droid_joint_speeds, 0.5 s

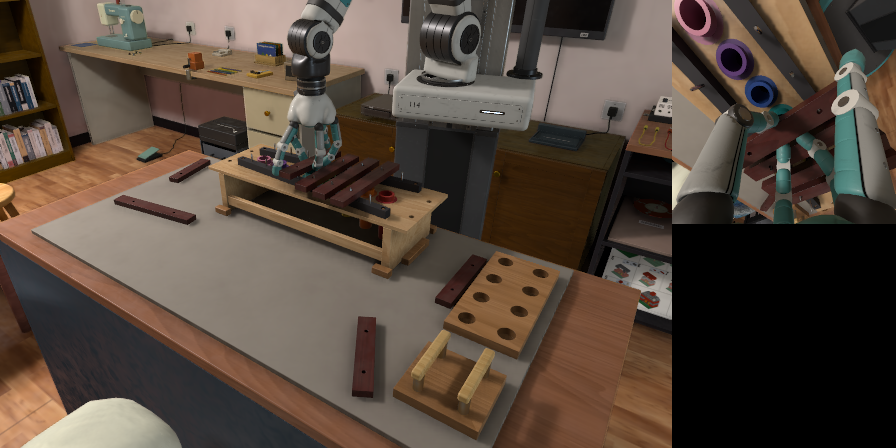R joints 31 16 126 0 38 -107, 418 -215 161, 0 0 -100, 23 97 0, 30, tips 0 -24 146, 95 -31 143, 15 18 147, -14 18 146, -88 -29 145. Torso joints 711. Base. Camera 1327 190 571, -81 -31 -50, -36 93 0

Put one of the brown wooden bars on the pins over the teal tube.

[0.00, 0.03, 0.00, 0.00, -0.04, 0.00, 0.91, 0.000, 0.000, 0.000, 0.000, 0.000, 0.000, -0.002, 0.003, -0.002, 0.000, 0.000, 0.000, 0.000, 0.000, 0.000, 0.000, 0.000, 0.000, 0.000]
